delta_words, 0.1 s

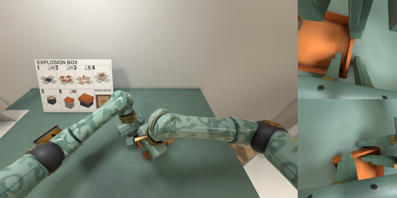R -22 474 225, -31 94 10, -55 -27 79, 0. L -52 502 269, 27 88 -39, -81 -1 -58, 26. Base. Camera 1326, 0 66 75, 100 0 0

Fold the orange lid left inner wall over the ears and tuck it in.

R right 5 up 11 away 8 tipnear 1 tipright 2 open 1 L up 1
